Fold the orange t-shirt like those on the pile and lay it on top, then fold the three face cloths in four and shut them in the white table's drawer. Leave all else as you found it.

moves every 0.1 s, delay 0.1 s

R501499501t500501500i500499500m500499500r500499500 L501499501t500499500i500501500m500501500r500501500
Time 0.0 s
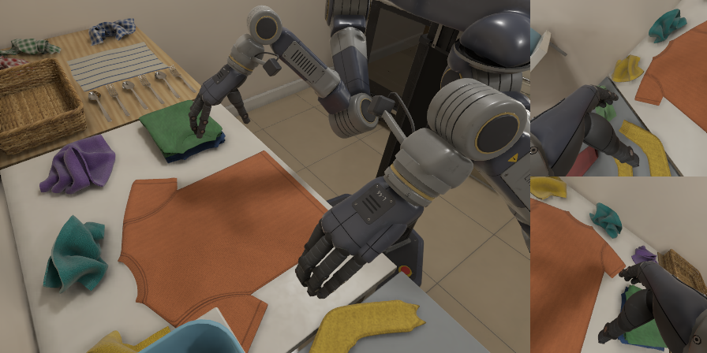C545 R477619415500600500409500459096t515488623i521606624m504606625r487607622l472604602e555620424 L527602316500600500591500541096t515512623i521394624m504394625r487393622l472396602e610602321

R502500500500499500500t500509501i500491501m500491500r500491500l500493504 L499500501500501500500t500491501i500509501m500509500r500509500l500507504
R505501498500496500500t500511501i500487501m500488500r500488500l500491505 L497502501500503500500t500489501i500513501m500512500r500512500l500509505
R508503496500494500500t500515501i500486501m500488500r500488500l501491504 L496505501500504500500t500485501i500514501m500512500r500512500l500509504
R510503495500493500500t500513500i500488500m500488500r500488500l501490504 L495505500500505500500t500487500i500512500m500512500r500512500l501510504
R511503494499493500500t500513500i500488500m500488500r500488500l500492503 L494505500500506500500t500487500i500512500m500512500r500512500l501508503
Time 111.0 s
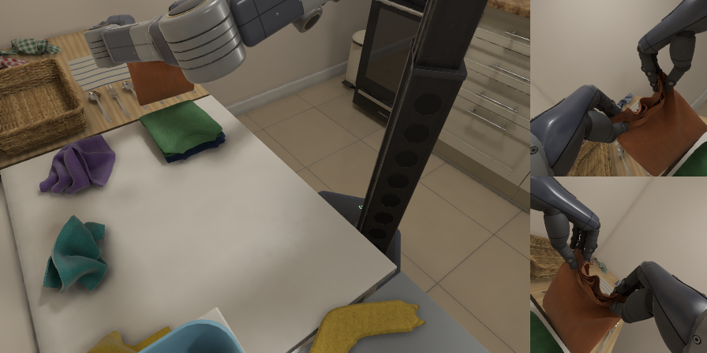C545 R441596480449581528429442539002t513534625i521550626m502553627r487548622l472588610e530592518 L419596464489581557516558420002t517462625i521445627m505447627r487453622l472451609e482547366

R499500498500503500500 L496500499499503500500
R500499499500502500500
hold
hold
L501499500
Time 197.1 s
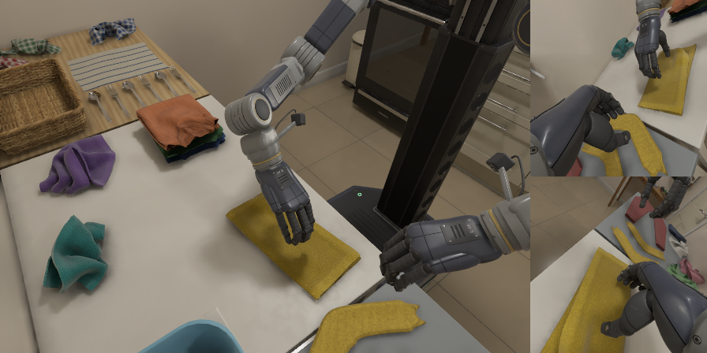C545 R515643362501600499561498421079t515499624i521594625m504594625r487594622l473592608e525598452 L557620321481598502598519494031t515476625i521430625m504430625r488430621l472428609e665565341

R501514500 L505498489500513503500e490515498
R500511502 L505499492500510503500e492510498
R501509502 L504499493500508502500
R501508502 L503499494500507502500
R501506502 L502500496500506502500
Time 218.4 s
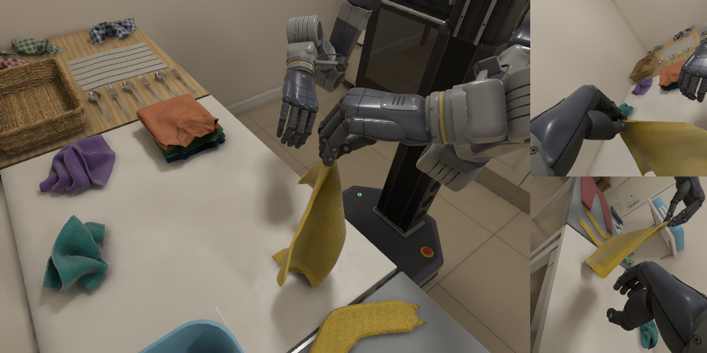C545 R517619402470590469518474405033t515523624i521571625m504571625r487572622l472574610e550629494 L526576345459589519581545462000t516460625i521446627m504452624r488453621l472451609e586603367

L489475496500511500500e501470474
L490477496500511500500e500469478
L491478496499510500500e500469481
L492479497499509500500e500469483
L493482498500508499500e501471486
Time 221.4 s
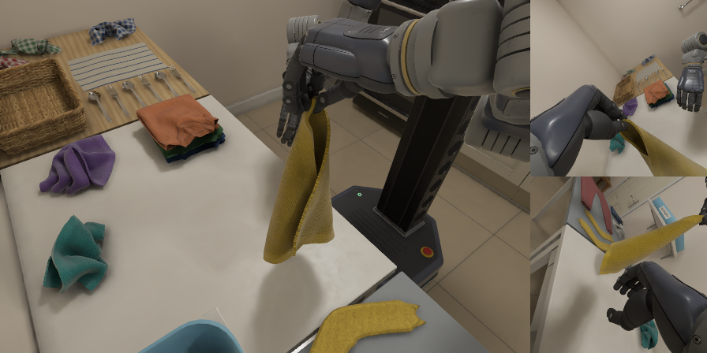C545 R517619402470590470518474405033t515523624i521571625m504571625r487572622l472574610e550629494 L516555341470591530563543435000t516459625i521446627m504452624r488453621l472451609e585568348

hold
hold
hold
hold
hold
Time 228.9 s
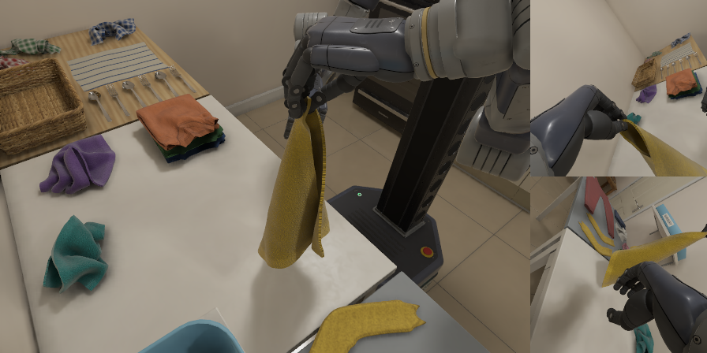C545 R520615396467589470524477406033t515523624i521571625m504571625r487572622l472574610e543626490 L514555341462591519581542460000t516459625i521446627m504452624r488453621l472451609e587579350

R505495492500498502500 L498499502500486500500
R505494491500498502500 L498499502500485500500
R505494491501498502500 L498499502500484500500
R506495490501497502500 L497499502500484500500
R506495490500497502500 L497499502500484500500
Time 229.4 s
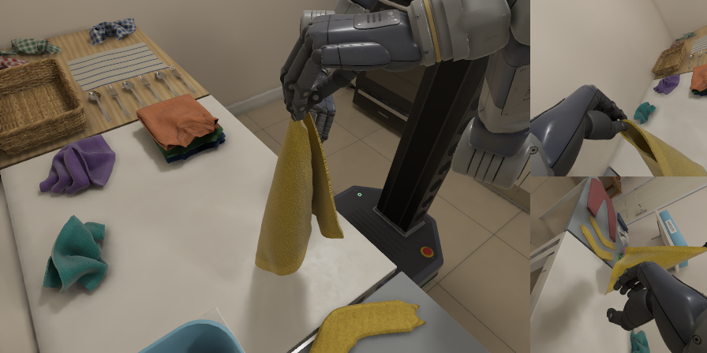C545 R522612391465589470528480406033t515523624i521571625m504571625r487572622l472574610e537623486 L513555340458591509589543482000t516459625i521446627m504452624r488453621l472451609e588585351

R506494490500498502500 L497500502499484499500
R506495490501498502500 L497500502499483499500
R505495490501498502500 L497499502500483500500
R505495489501498502500 L497499502500483500500
R505495489501498501500 L497499502500483500500
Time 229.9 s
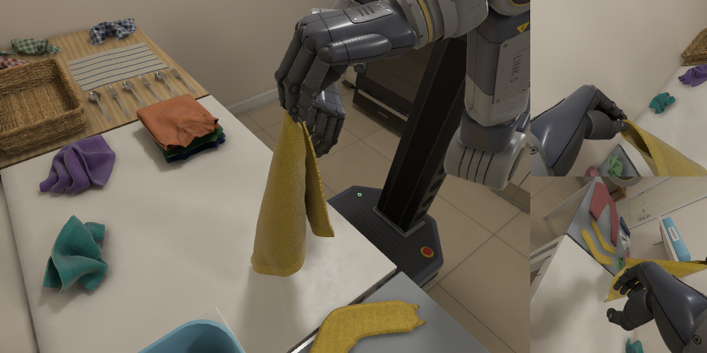C545 R525609384463588470533483407033t515523624i521571625m504571625r487572622l472574610e533620480 L510555340458591494590542514000t516459625i521446627m504452624r488453621l472451609e588588354

R505495489501498501500 L497499502500484500500
R505496490501498502500 L497499502499484500500
R505496490501498502500 L497499502499484500500
R504496490501498501500 L497499502500484500500e495496502
R504496490501498501500 L497499502500485500500
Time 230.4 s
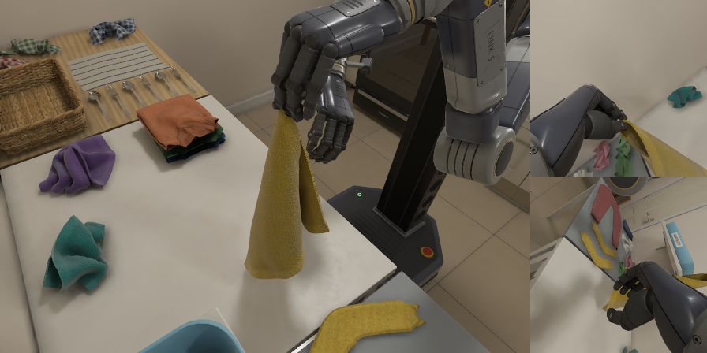C545 R527607378461588471537486408033t515523624i521571625m504571625r487572622l472574610e529615474 L508555340462591481581542540000t515459625i522446627m504452624r488453621l472451609e585588356

R504496490501498502500 L497499501499486500500
R504497491 L497499501500487500500
R504497492500499501500 L497499502500487500500
R503497492501498501500 L498499502500488500500
R502497493501498501500 L498499502500489500500
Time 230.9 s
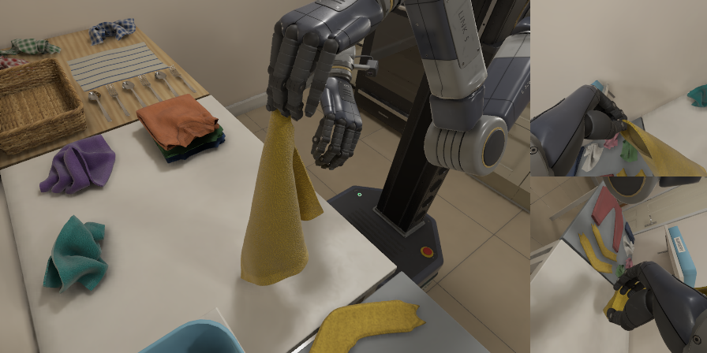C545 R529606372460587472540489409033t515523624i521571625m504571625r487572622l472574610e527612469 L507555340468591472568543560000t515458625i522446627m504452624r488453621l472451609e581585358

R503498493500499501500 L498500501500490499500
R503498494500499501500 L498500501500491499500
R503498495 L499499501499491500500
R502498496501499501500 L499499501499492500500
R502498496 L499499502500494500500
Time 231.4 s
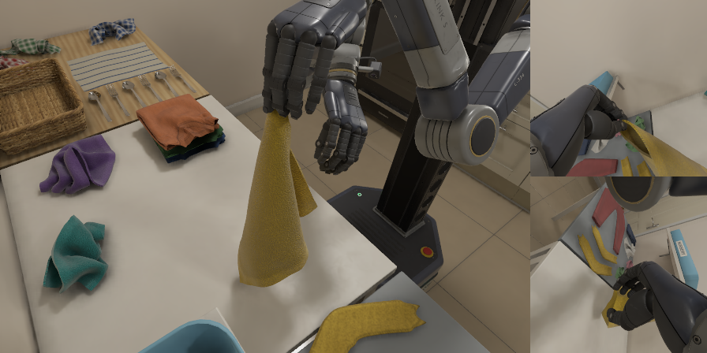C545 R530605368459587472542491410033t515523624i521571625m504571625r487572622l472574610e526609465 L505555340474591466556542571000t515458625i522447627m504452624r488453621l472451609e577582360

hold
L501499501500499500500
L501499501
hold
hold
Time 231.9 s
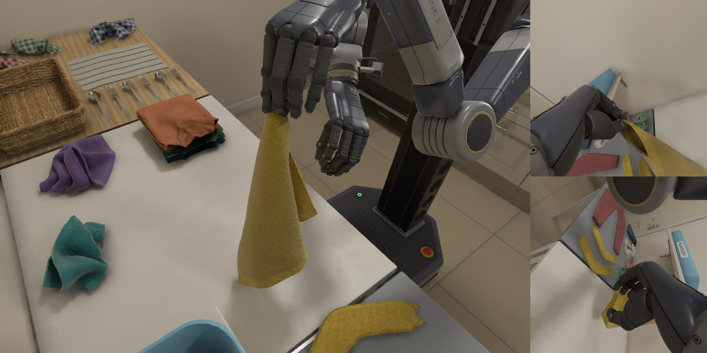C545 R530605367459587472543491410033t515523624i521571625m504571625r487572622l472574610e526608464 L505555340476591466553542574000t515458625i522447627m504452624r488453621l472451609e576581361

hold
hold
hold
hold
hold
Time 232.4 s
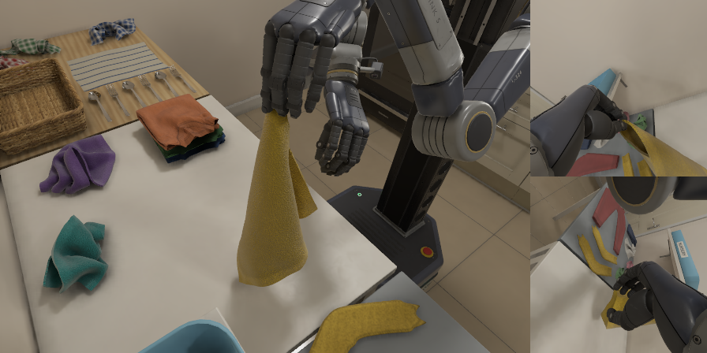C545 R530605367459587472543491410033t515523624i521571625m504571625r487572622l472574610e526608464 L505555340476591466553542574000t515458625i522447627m504452624r488453621l472451609e576581361

hold
hold
hold
hold
R502500498499500503500
R503500495499500505500
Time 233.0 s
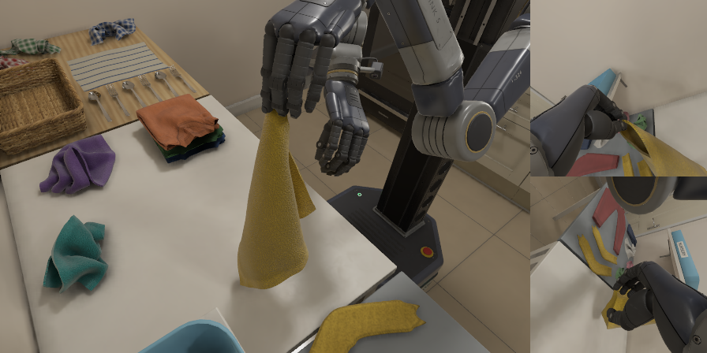C545 R530605368459587472543491410033t515523624i521571625m504571625r487572622l472574610e526608464 L505555340476591466553542574000t515458625i522447627m504452624r488453621l472451609e576581361

R505501494499501506500
R505501493498501507500
R505501492497501508500
R506502491497501509500
R506503490497501510500
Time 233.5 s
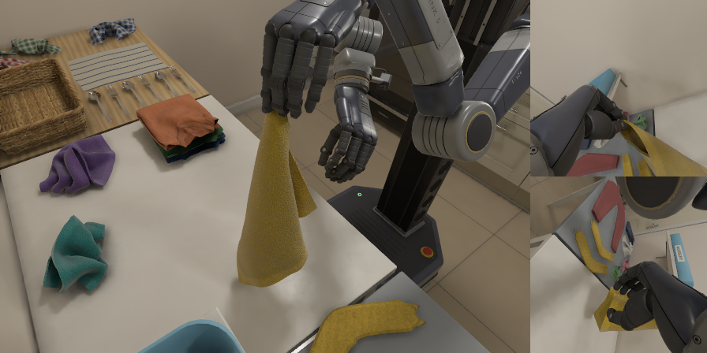C545 R532605363449580470542494410033t515523624i521571625m504571625r487572622l472574610e527608462 L505555340476591466553542574000t515458625i522447627m504452624r488453621l472451609e576581361

R505503490497501511500
R504503491497502512500
R503503491497502512500
R502503491497501512500e501498496
R500503492497501512500
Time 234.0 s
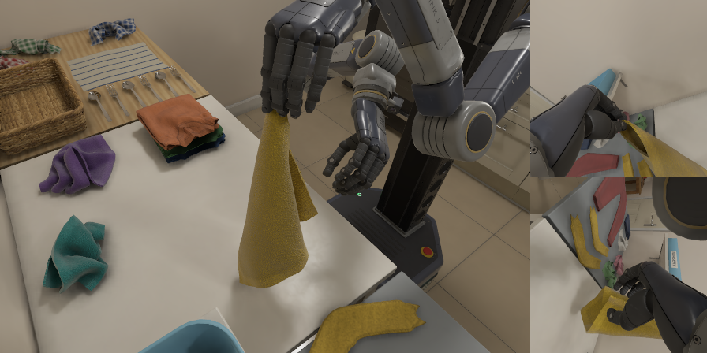C545 R533607357432566468541498409033t515523624i521571625m504571625r487572622l472574610e529608459 L505555340476591466553542574000t515458625i522447627m504452624r488453621l472451609e576581361

R496504492496502512500
R492505491495501512500
R488505490495501511500
R485505490496501510500
R485506492497500506500
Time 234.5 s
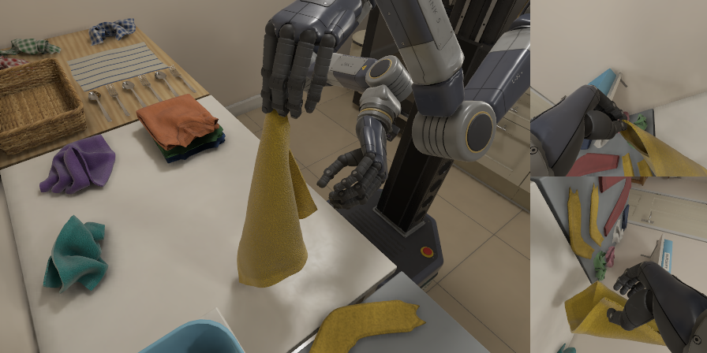C545 R529608352418547466538500408033t515523624i521571625m504571625r487572622l472574610e530609459 L505555340476591466553542574000t515458625i522447627m504452624r488453621l472451609e576581361

R486505495498500503500
R488505496
R489505496
R490504497
R493503499
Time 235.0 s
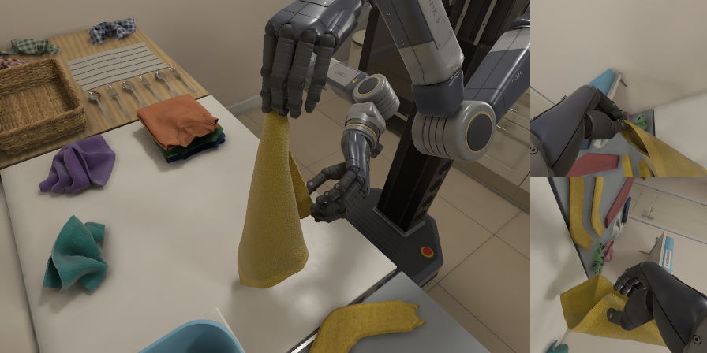C545 R522612348415541465538500408033t515523624i521571625m504571625r487572622l472574610e530609460 L505555340476591466553542574000t515458625i522447627m504452624r488453621l472451609e576581361

R496501500
hold
hold
hold
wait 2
R502499501
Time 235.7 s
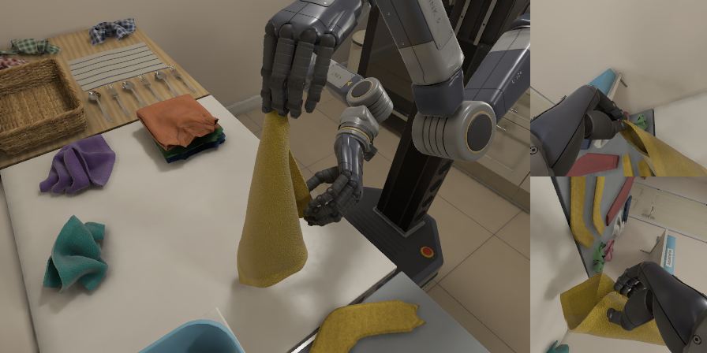C545 R519613347416541465538500408033t515523624i521571625m504571625r487572622l472574610e529609460 L505555340476591466553542574000t515458625i522447627m504452624r488453621l472451609e576581361

hold
hold
hold
hold
hold
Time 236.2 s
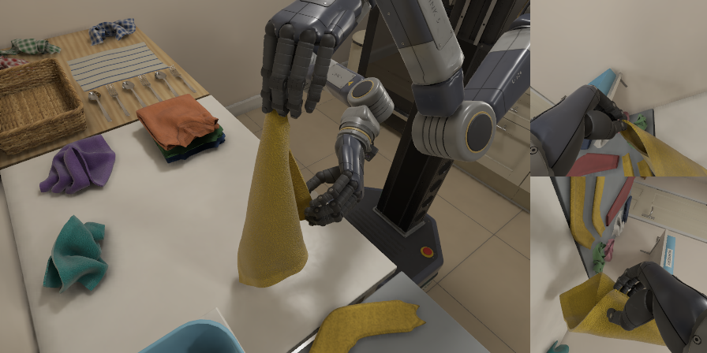C545 R520613347416541465538500408033t515523624i521571625m504571625r487572622l472574610e529609460 L505555340476591466553542574000t515458625i522447627m504452624r488453621l472451609e576581361

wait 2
Rt500505500i500496500m500495500r500494500l500495500
hold
Ri500496500m500495500r500494500
Rt500504500i500496500m500495500r500494500l500494500
Rt500503500i500496500m500495500r500494500l500494500
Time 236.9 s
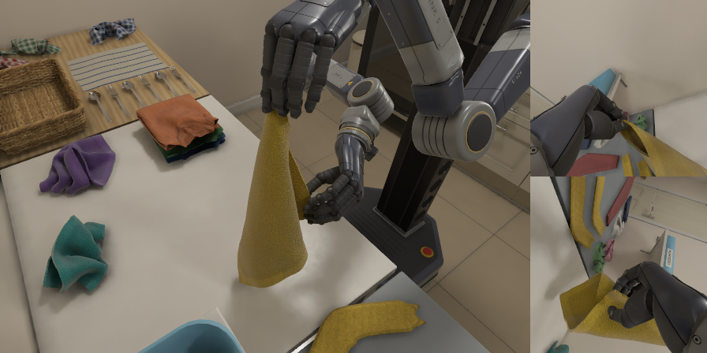C545 R520613347416541465538500408024t515527624i521567625m504566625r487565622l472569610e529609460 L505555340476591466553542574000t515458625i522447627m504452624r488453621l472451609e576581361

Rt500503500i500496500m500495500r500494500l501494500
Rt500503500i500496500m500495500r500494500l501494500
Rt500504500i500496500m500495500r500494500l500494500
Ri500496500m500495500r500494499l500494500
Rt500504500i500495500m500494500r500494499l500494500
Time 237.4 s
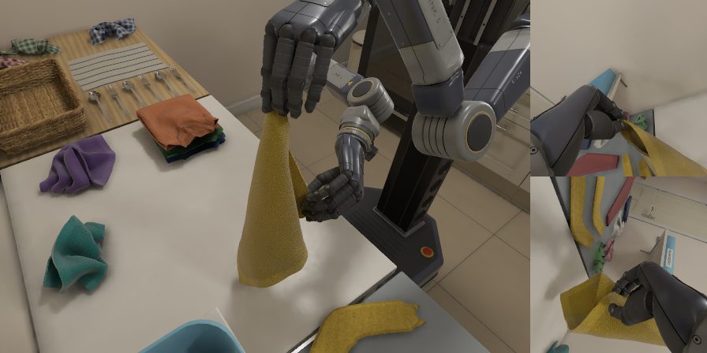C545 R520613347416541465538500408012t515532624i521561625m504558626r487556622l472559610e529609460 L505555340476591466553542574000t515458625i522447627m504452624r488453621l472451609e576581361

Rt500504500i500495500m500494500l500494500
Rt500504500i500495500m500494500r500496500l500494500
Rt500504500i500495500m500494499r500495500l500494499
Rt500504500i500495500m500494499
Rt500505500i500495500
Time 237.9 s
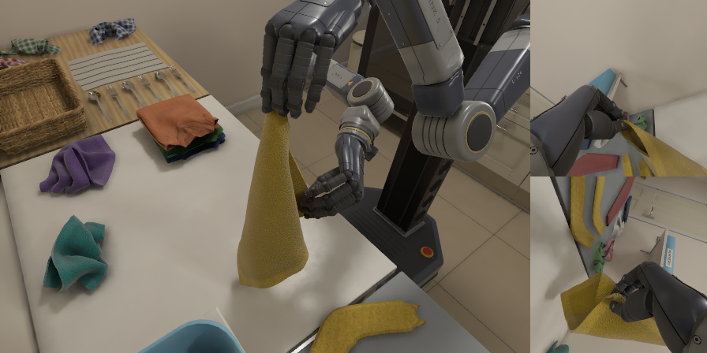C545 R520613347416541465538500408001t515536625i522554626m504550626r487549622l472550609e529609460 L505555340476591466553542574000t515458625i522447627m504452624r488453621l472451609e576581361

Rt500507500i499494499
Rt500504499i499495499m500498499
Rt502522492i498487495m501492496
Rt505538481i498478490m501488493
Rt507549471i497473486m502484491
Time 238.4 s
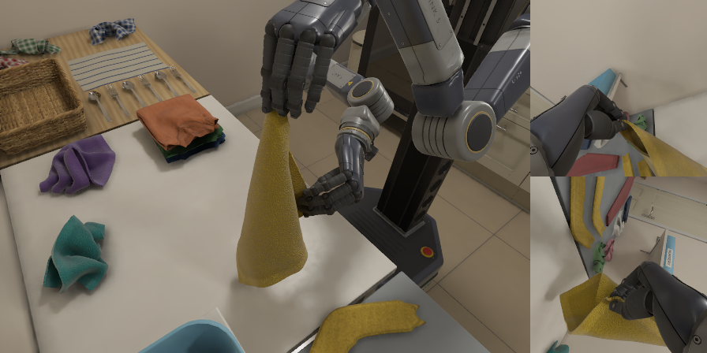C545 R520613347416541465538500408000t514536626i521551626m504549626r487547621l472549609e529609460 L505555340476591466553542574000t515458625i522447627m504452624r488453621l472451609e576581361

hold
hold
hold
Rm502486492
hold
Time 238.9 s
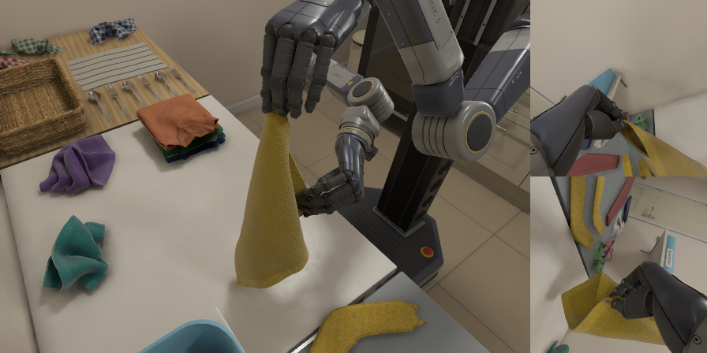C545 R520613347416541465538500408000t513540624i522551626m503548626r487547621l472549609e529609460 L505555340476591466553542574000t515458625i522447627m504452624r488453621l472451609e576581361

hold
hold
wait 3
B500502498
B502508488
B504517473
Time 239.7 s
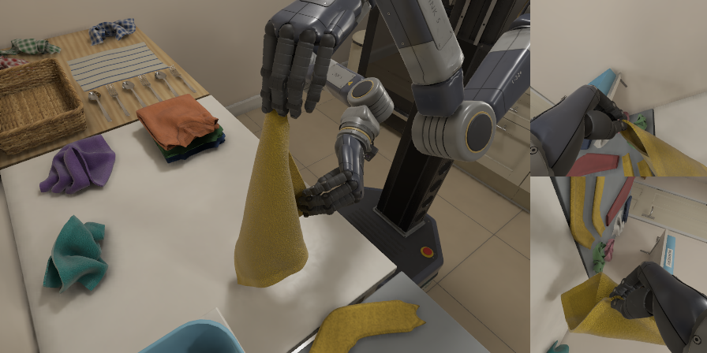C545 R520613347415541465538500407000t514540624i522550626m504548626r487547621l472549609e529609460 L505555340476591466553542573000t515458625i522447627m504452624r488453621l472451609e576581361

B506527458
B508535446
B510541437
B512544432
B512544431
